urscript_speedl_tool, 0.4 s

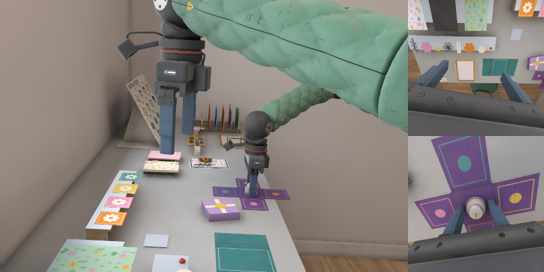R 176 474 1126, -1 100 0, 0 0 100, 50. L -32 165 595, 0 100 0, 21 0 98, 110. Base. Camera 490, 1 27 96, 100 -6 0

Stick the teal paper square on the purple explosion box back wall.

speedl(in_tool([0.013, -0.003, -0.062, 0.00, 0.00, 0.00]), a=5) # right
rq_move(140) # right
speedl(in_tool([0.000, 0.000, 0.000, 0.00, 0.00, 0.00]), a=5) # left
rq_move(0) # left
set_base([0.000, 0.000, 0.000])
